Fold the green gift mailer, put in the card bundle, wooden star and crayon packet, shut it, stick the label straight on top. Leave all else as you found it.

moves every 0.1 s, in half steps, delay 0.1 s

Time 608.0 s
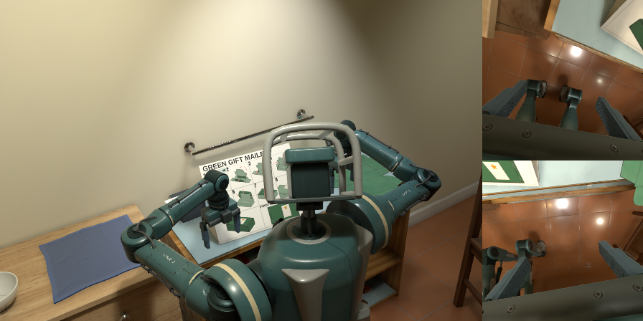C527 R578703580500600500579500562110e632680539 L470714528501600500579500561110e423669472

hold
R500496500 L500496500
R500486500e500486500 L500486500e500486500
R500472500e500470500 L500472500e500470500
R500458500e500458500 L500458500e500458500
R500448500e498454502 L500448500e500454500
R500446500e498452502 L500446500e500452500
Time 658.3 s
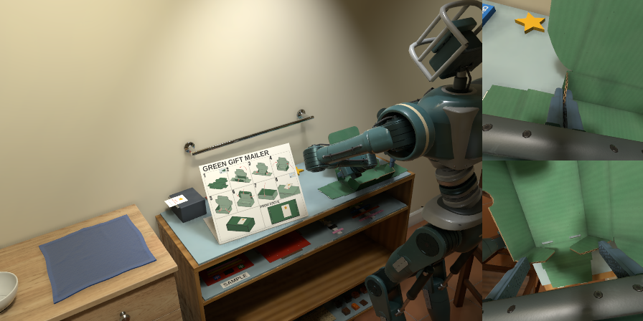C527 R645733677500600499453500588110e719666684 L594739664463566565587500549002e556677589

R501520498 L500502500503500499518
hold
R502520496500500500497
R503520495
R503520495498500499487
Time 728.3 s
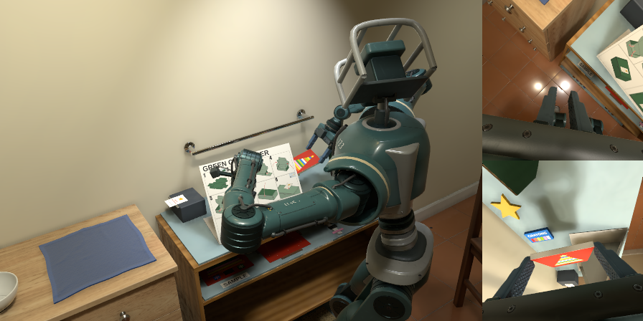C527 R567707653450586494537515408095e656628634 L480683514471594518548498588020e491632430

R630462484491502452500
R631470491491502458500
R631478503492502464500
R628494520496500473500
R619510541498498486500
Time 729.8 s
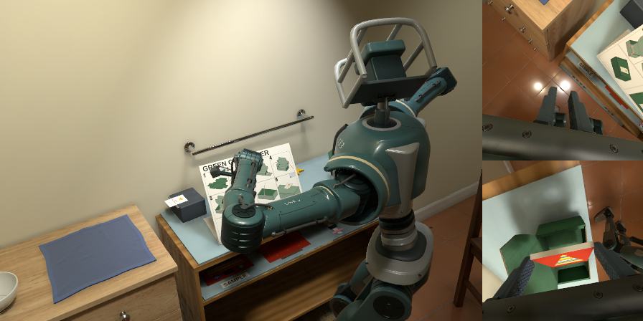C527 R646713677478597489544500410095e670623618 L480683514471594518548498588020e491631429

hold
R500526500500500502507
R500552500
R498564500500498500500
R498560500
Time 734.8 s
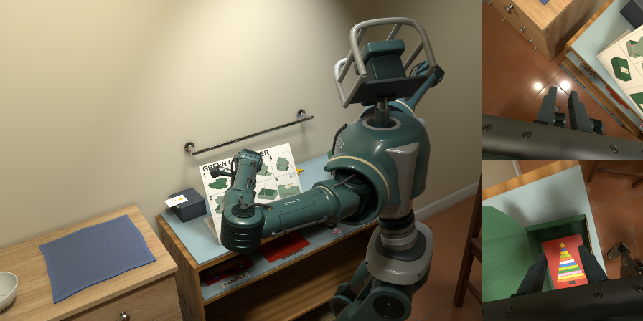C527 R634725669517598512544504410050e662618626 L480683514471594518548498588020e491631430

hold
R502500500
R502500502
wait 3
R453502476502482500520
R406502455502464500500
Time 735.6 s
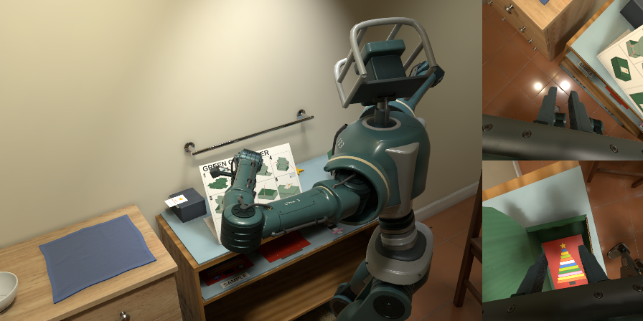C527 R634725669517598513545504411050e662618626 L480683514471594518548498588020e491631430

R381502445502454500500
R381502445502454502500
R381502445502456502500
R382502443504456503500
R382502443504456503500
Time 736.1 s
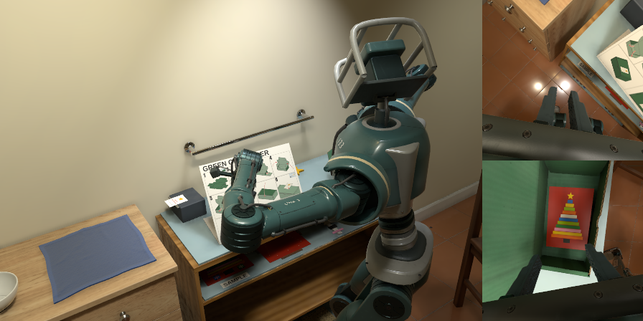C527 R606726657510598519574506433070e657624632 L480683514471594518548498588020e491631430

R381502445502454502500
R380502453504452503500
R378502462506450501500
R385506496510448500500
R395510538516446499500
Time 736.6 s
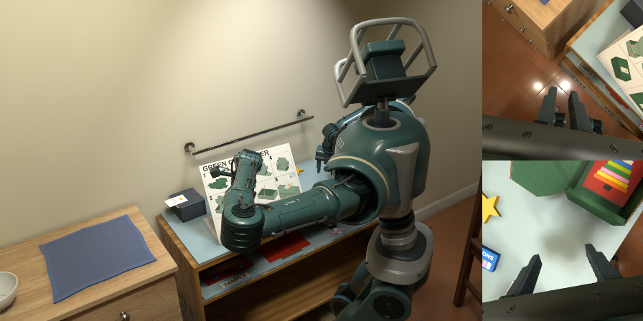C527 R575726645499597525595508469070e644643642 L480683514471594518548498588020e491631430

R420514582521448497500
R442516608523454496500
R458516625525458496500
R465514628525460498500
R471514631525462498500e483506503
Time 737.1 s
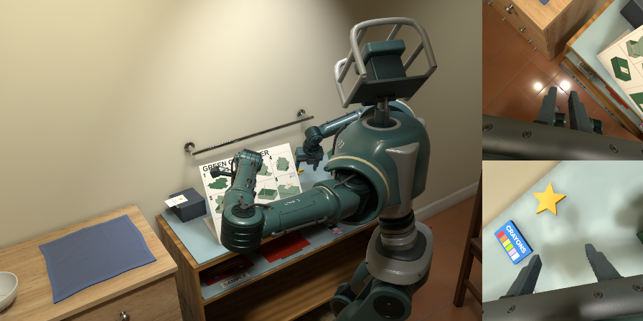C527 R554730669488591541598505518070e632655645 L480683514471594518548498588020e491631430

R475514622525466498500e477508504
R483508578516478499500
hold
R503498507
hold
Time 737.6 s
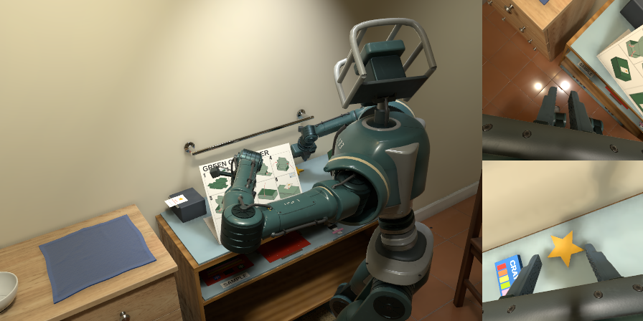C527 R550733689480585549592500538070e628657646 L480683514471594518548498588020e491631429

R501504504
R494524509
R489544517
R486558522
R488556522
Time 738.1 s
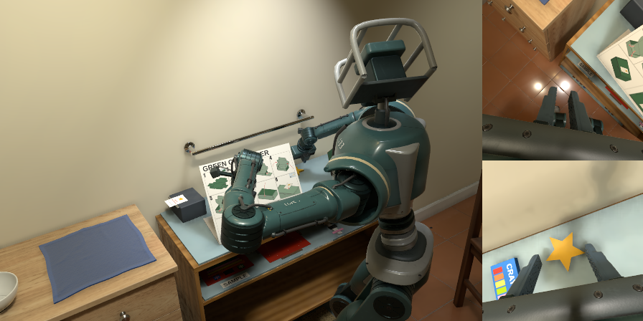C527 R549738691480585549593500538070e624661645 L480683514471594518548498588020e491631429

R492542515
R497528508
R500514502
hold
hold
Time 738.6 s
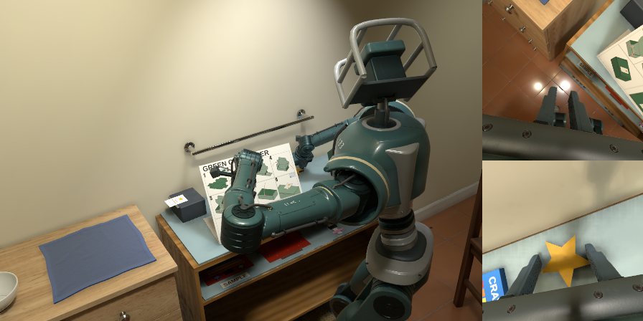C527 R547747694480585549593500538070e621665645 L480683514471594518548498588020e491631429

R500500500500500500495
hold
R500500500500500500495
hold
R500500500500500500495
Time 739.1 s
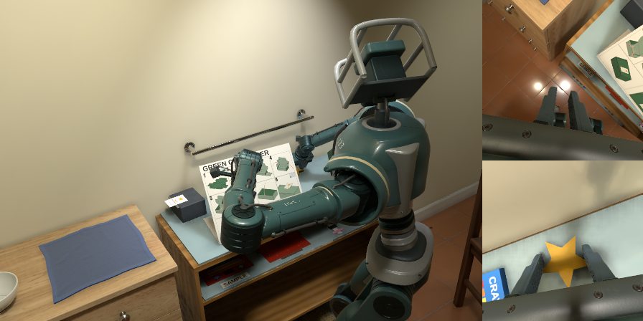C527 R547747694480585549593500538061e621665645 L480683514471594518548498588020e491631430

hold
R500500500500500500495
hold
R500502500500500500495
hold
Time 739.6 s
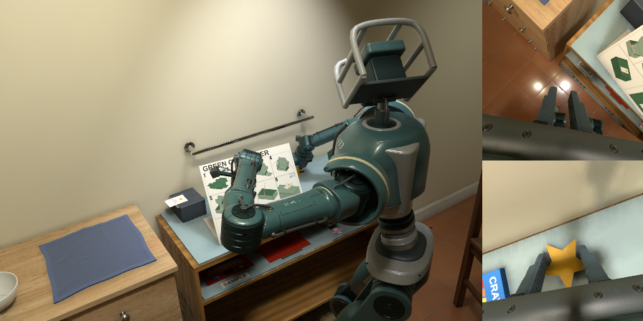C527 R547746694480585549593500538048e621665645 L480683514471594518548498588020e491631430

R500502500500500500495
hold
R500502498498500500495
hold
R500500500
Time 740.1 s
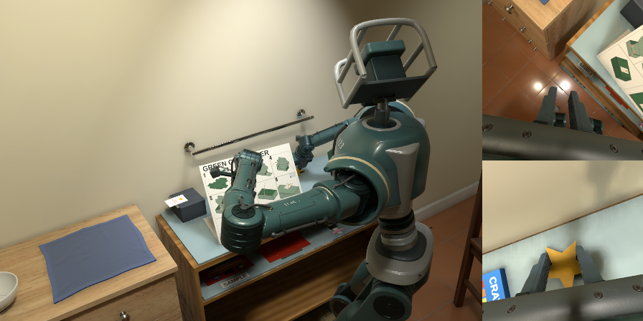C527 R547746694480585549593500538042e621665645 L480683514471594518548498588020e491631430

R500490500
R500476498500500500505
R504448488
R509432479
R508450485
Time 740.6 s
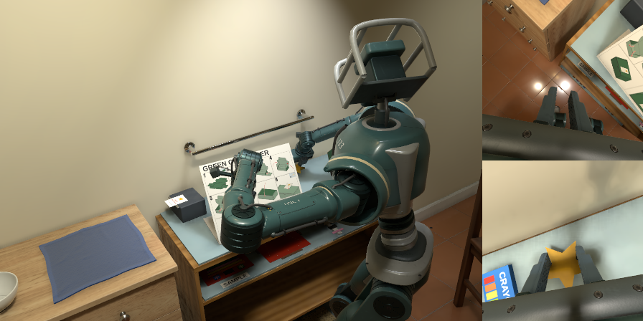C527 R548737692480585549593500538041e625660646 L480683514471594518548498588020e491631430

R503482494
hold
hold
R527484460500498500500
R554470417500496500500
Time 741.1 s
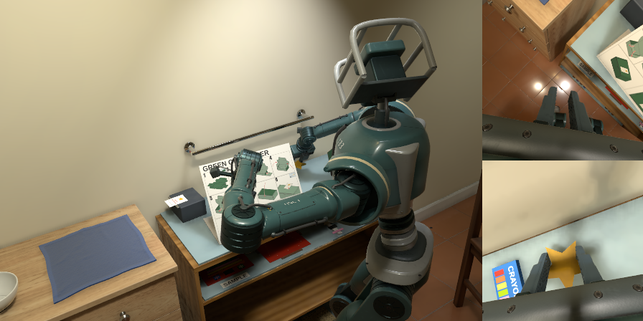C527 R550734688480585549592500538041e628658645 L480683514471594518548498588020e491631429

R569462396500496498500
R571464396500496498500
R573466398
R580468403498496500500
R592470417
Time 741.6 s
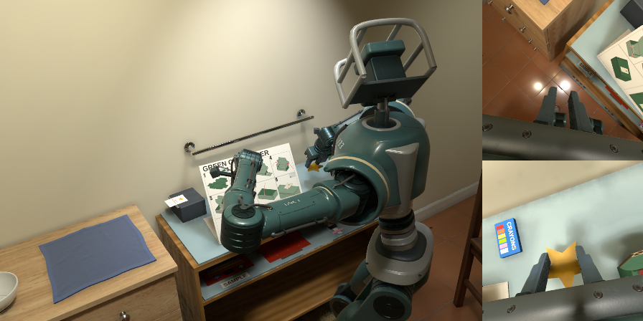C527 R566726664479585548591500541041e642645643 L480683514471594518548498588020e491631430

R605476440498496500500e565414458
R615492480e560410451
R619504519e551414447
R623512544500500498500e540426450
R619514555
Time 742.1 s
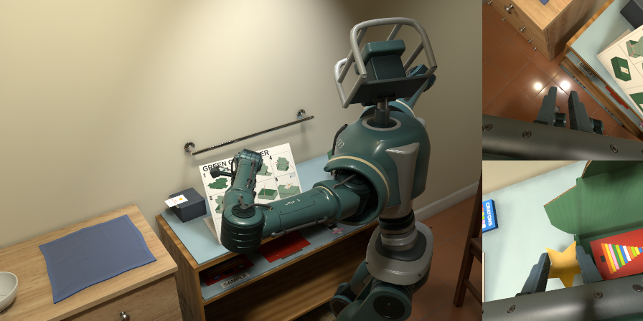C527 R597723658478585547590500543041e659620629 L480683514471594518548498588020e491631430

R614514559
R616516559500500500500
R614514559
R607514555
R568508533
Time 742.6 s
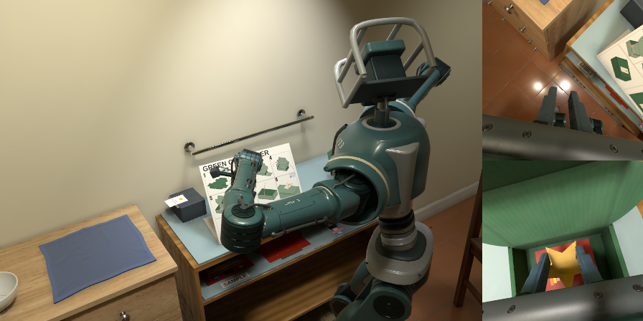C527 R624726671477585548590500543041e665615621 L480683514471594518548498588020e491631429

R526504512
R502500500
hold
hold
hold
R498526502
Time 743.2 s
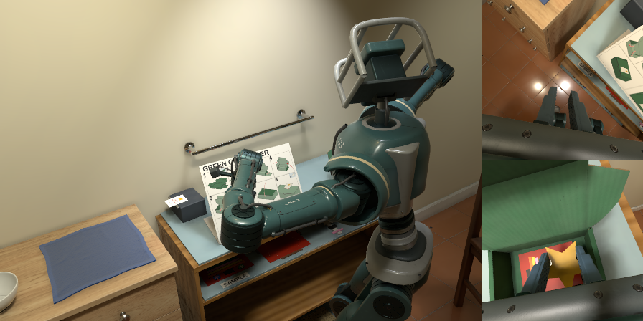C527 R630727674478585548590500543041e667616619 L480683514471594518548498588020e491631430

R497554504502498500500
R495566505502498502500
R497562504
R498546502
R500530500
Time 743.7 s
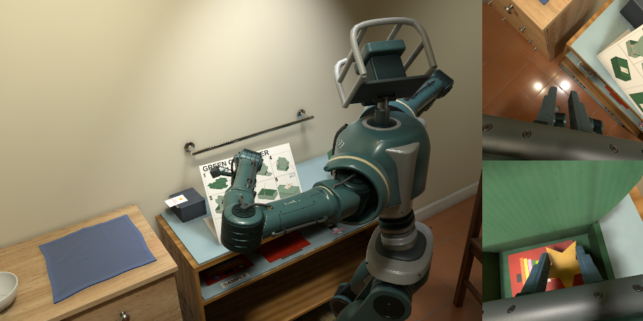C527 R630739675476584548590501544041e669628621 L480683514471594518548498588020e491631430

R500514498
R502506498500500500514
R500502500
hold
hold
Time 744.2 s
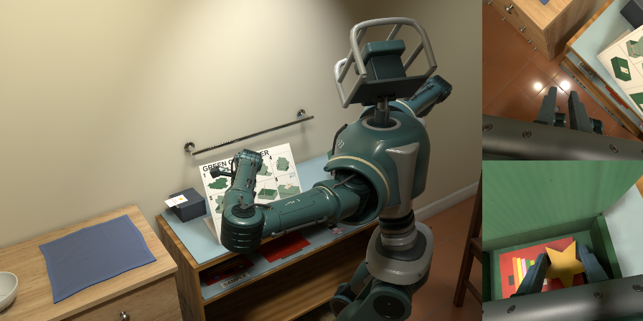C527 R630743675476584548590501544055e669632622 L480683514471594518548498588020e491631429

R500496500
R500480500
R500466500
R500472498
hold
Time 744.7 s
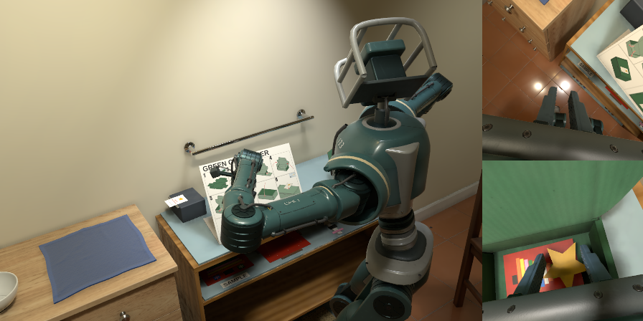C527 R630740675476585548590501543055e669628622 L480683514471594518548498588020e491631430

hold
hold
R483462491498500498500
R461428480494498497500
R431432465491496494500
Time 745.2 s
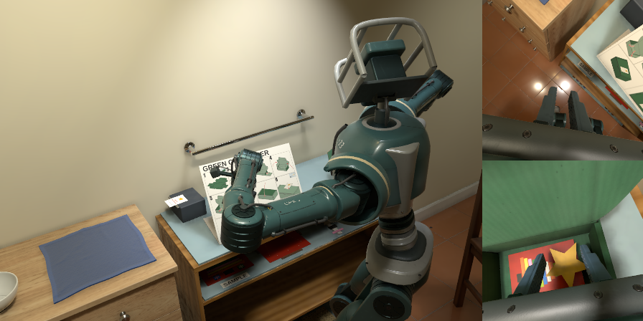C527 R628736674477585548590500543055e668624621 L480683514471594518548498588020e491631430

R406456453489496494523
R393476445487496494500
R392480442487496494500
R392480442487496494500e444492536
R391478444487496494500
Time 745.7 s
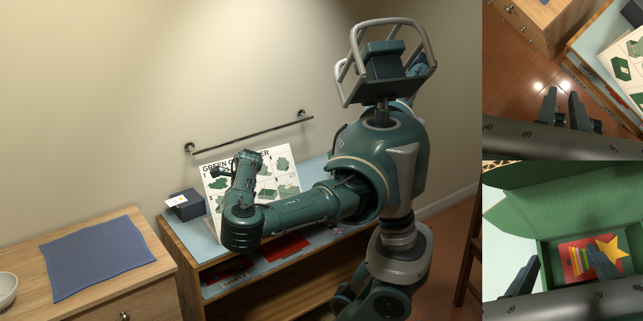C527 R603723661481591537589500547078e651610631 L480683514471594518548498588020e491631430

R391480448487496494500
R389480458489496494500
R386486476490500496500
R386490502492504499500
R396500540495508503500
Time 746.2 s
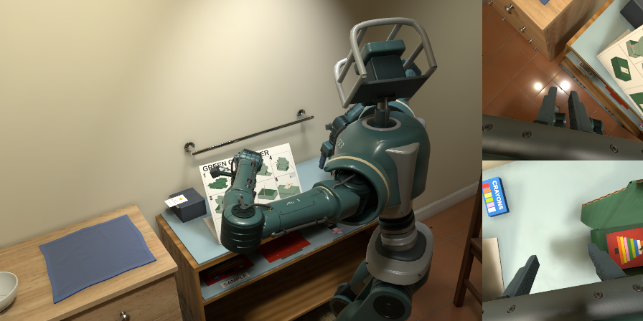C527 R574719652485595527588500548078e645630641 L480683514471594518548498588020e491631430

R410512569499508506500
R410528569501506504500
R403540551e422650494
R394548532500498498500
R390550519501492496500
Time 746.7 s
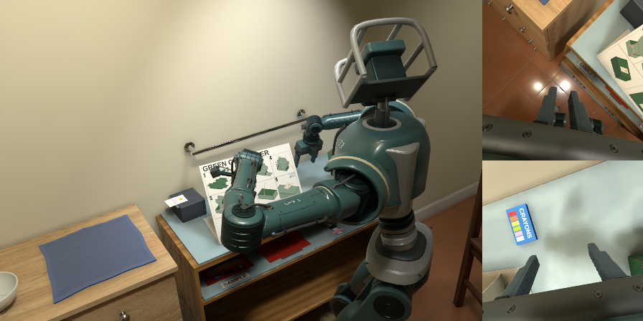C527 R552724665484595526590503544078e635664642 L480683514471594518548498588020e491631429

R391550509501490496500
R398548506501492496500
R433530503501494496500
R473510504
hold
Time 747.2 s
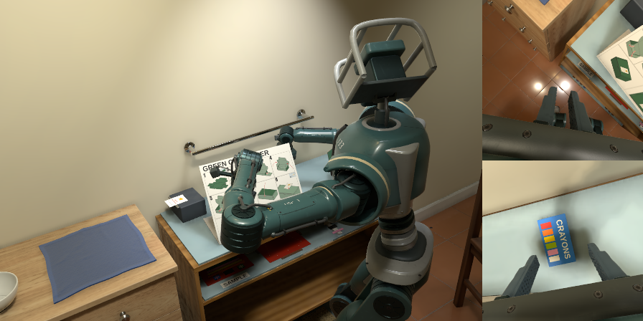C527 R527736667487597522586500550078e608682638 L480683514471594518548498588020e491631429

hold
hold
hold
R489524502
R481544505500498500500
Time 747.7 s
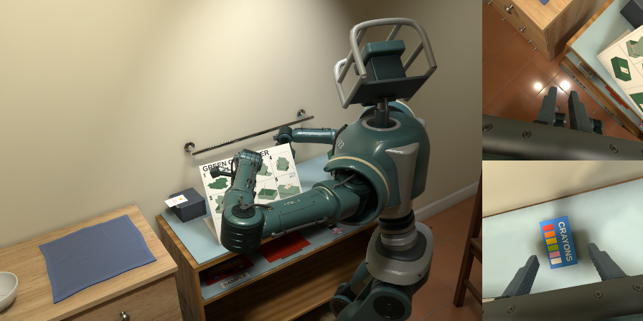C527 R526737668486596524586500551078e607682637 L480683514471594518548498588020e491631430

R481552505
R491540509
R497530506
R500520502
R500510500
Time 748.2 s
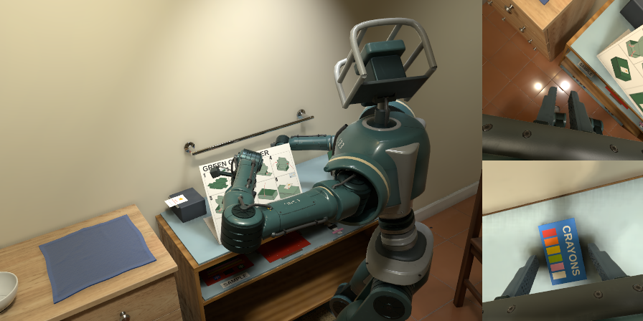C527 R523747670486596523586500551078e602685635 L480683514471594518548498588020e491631430

R500504500
hold
R500500500500500500497
hold
R500500500500500500497
R500500502500500500497
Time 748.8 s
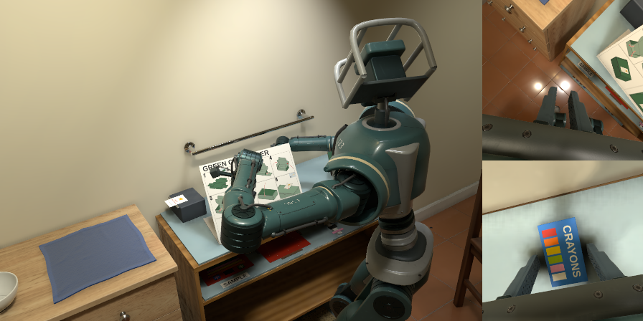C527 R523747670486596523586500551075e602685635 L480683514471594518548498588020e491631429

R500500502500500500497
R500500500500500500497
R500500500500500500497
R500500500500500500497
R500500500500500500497
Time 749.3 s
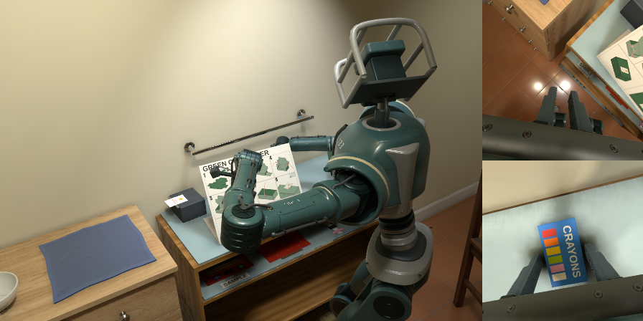C527 R523747670486596523586500551068e602685635 L480683514471594518548498588020e491631430

R500500500500500500497
R500500500500500500497
R500500500500500500497
R500500500500500500497
R500500500500500500497
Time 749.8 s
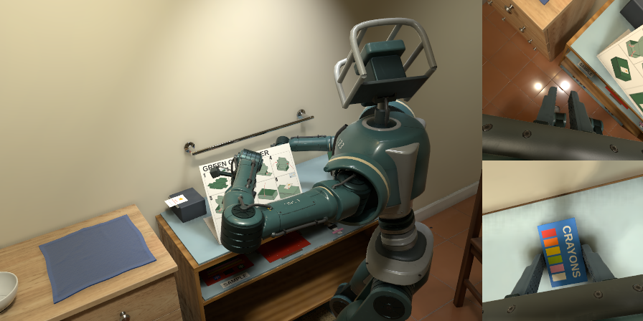C527 R523747670486596523586500551060e602685635 L480683514471594518548498588020e491631430

R500500500500500500497
R500500500500500500497
R500500500500500500497
R500500500500500500497
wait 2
R500498500
R500490500
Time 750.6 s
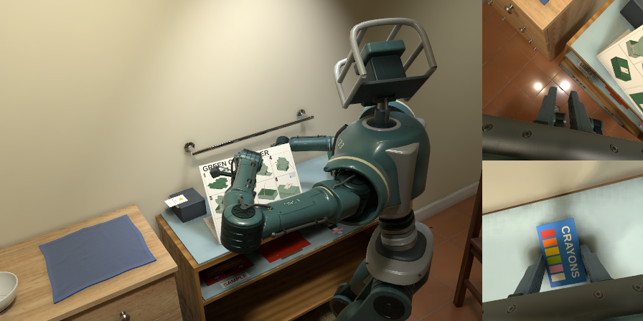C527 R523747670486596523586500551055e602685635 L480683514471594518548498588020e491631430

R502476500
R512458502
R522450501
R518466501
R508488501
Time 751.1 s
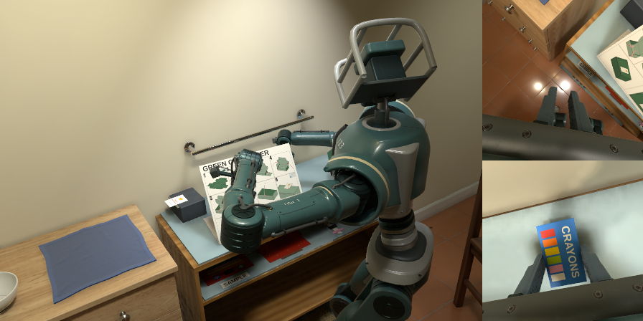C527 R527738670486596523586500551055e607682637 L480683514471594518548498588020e491631430

hold
hold
R542484480
R582468458502502500500
R603460450e614450520
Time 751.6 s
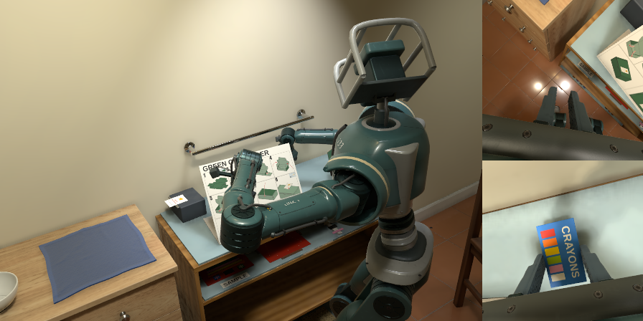C527 R532736667486596523586500551055e610682638 L480683514471594518548498588020e491631429

R604462448500502500500e610430520
R606462448498502500500
R604462448500502500500
R601462449500502500500
R599464451
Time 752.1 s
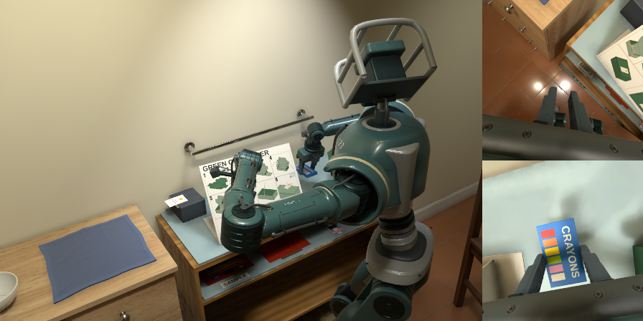C527 R561726652486596525587500549055e641654642 L480683514471594518548498588020e491631429

R604468456498502500500e530296491
R611474463e511306471
R615486488498504500500
R615500512498504500500
R612516536500504500500
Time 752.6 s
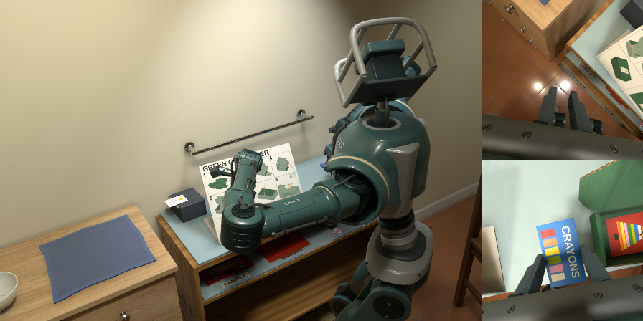C527 R586720645487596524588500547055e645616637 L480683514471594518548498588020e491631429

R605526551500504500500
R600534560500504500500
R593534563500504498500
R560522542
R526508516
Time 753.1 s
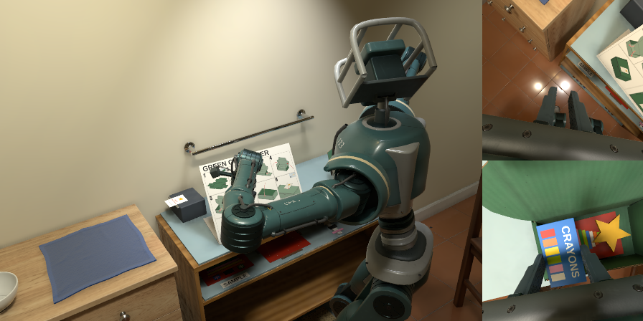C527 R613728659487596525590500544055e647606631 L480683514471594518548498588020e491631429

R502500502500500500500
hold
hold
R498506502500502500500
R495516503
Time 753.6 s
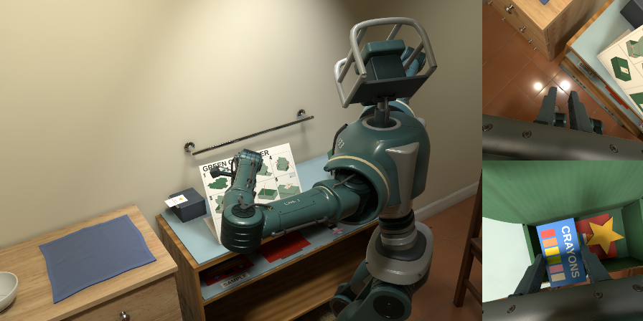C527 R613728659487596525590500544055e647606631 L480683514471594518548498588020e491631429

R495534505
R498550502
R500556500
R500554500
R500542500
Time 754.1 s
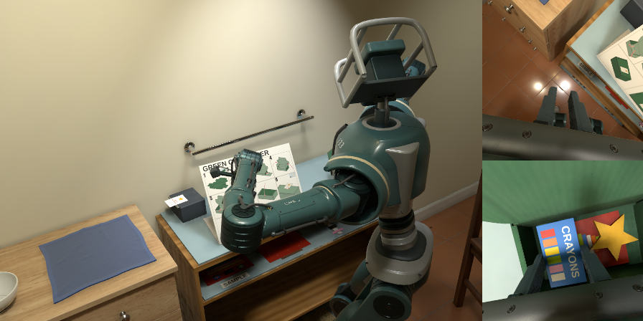C527 R613740660487596525590501543055e649619636 L480683514471594518548498588020e491631430

R500528500
R500512500
R500506500500500498510
hold
hold
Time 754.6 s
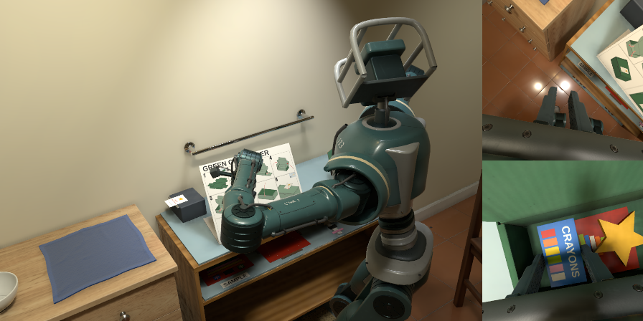C527 R613744660488596525590500543063e650623637 L480683514471594518548498588020e491631430

hold
R500496500
R500480500
R500466500
R500472500
hold
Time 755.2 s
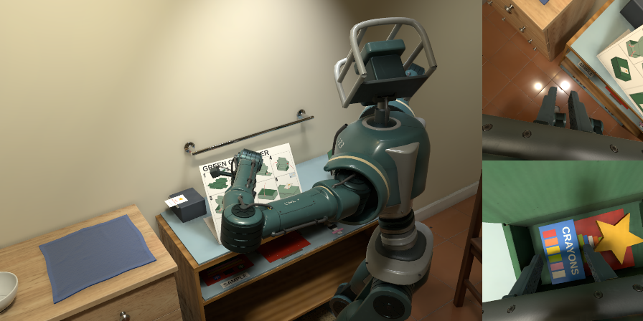C527 R613741660488596525590500543065e649620636 L480683514471594518548498588020e491631430

hold
hold
R515458506498488500500
R530416513496474499497
R544408529496458497500
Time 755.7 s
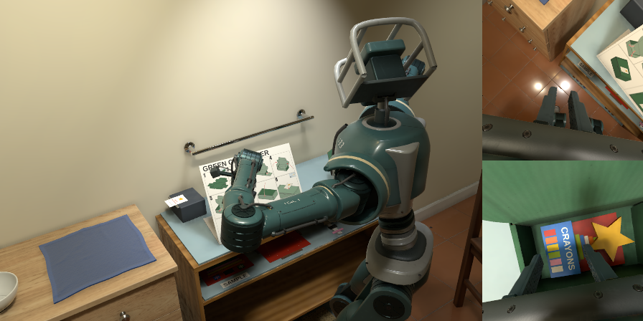C527 R616731661486596523586500551064e645608633 L480683514471594518548498588020e491631430

R548430542495444495497e383418498
R554442553493434495497
R559448550491432494497
R561450550490434496497
R559452552492434497497
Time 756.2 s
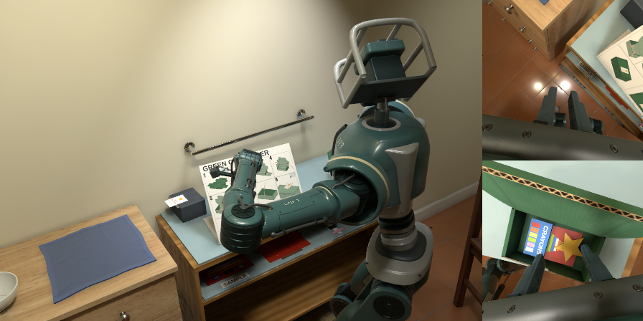C527 R629716672482598509551501586056e626596634 L480683514471594518548498588020e491631430

R552456555494434497497
R547460558494432499497
R545462562494432501497
R540464565496434501497
R534468566496434501497
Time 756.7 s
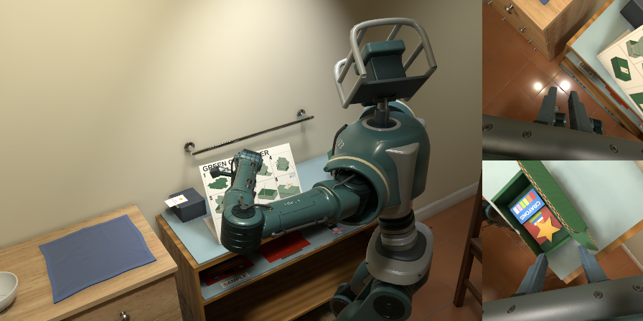C527 R642705687482598492493507599049e628603637 L480683514471594518548498588020e491631429

R532470564495436503497
R524480542498458502497
R511490518500484500497
R501496504502498500496
hold
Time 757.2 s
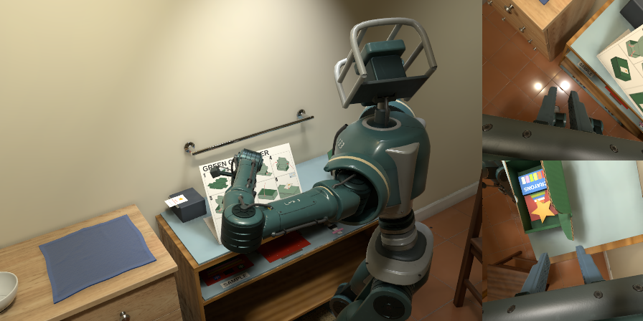C527 R648700697485597483456509590040e634616642 L480683514471594518548498588020e491631429

hold
hold
R498500502
R495500505504500503500
R492500511507500505500
R487500516511502506500
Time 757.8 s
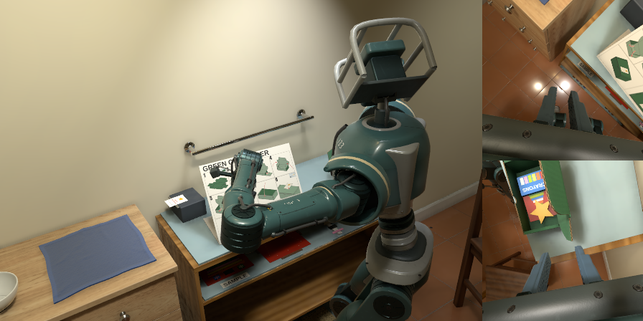C527 R648700698484597484457507590040e634616642 L480683514471594518548498588020e491631430

R482498523517502509500
R477496531520502511500
R476494535524504514500
R473492540528506517500
R471488544532508517500
